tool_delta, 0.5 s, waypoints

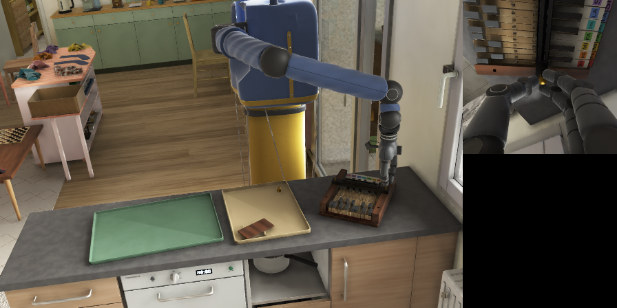R 525 1012 1667, 2 100 1, 48 -2 88, 2, tips 0 -13 177, 15 14 179, -15 9 177. Base. Camera 1131, -4 45 89, 100 8 0

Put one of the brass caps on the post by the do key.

R501502510500500500498t500507497i500492497m500498499 B500500500
